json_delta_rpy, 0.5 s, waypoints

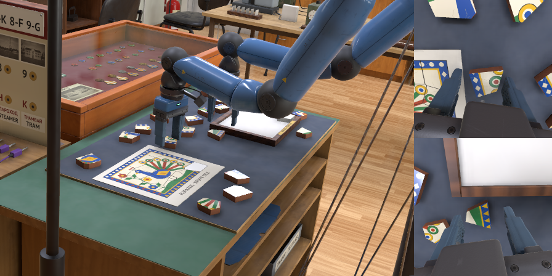R 526 101 64, 0 -1 -100, -87 -49 0, 61. L 556 287 33, 0 0 -100, 14 -99 0, 62. Base. Camera -601 1404 687, 62 -69 -37, -71 -70 10

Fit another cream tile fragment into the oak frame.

{"right": {"position": {"x": 2.5, "y": 17.7, "z": -31.6}, "rotation": {"roll": 0.4, "pitch": -0.3, "yaw": -2.0}}, "left": {"position": {"x": -0.1, "y": -0.4, "z": 0.2}}, "base": {"forward": 0.1, "left": -0.2, "turn_left": 0.0}}
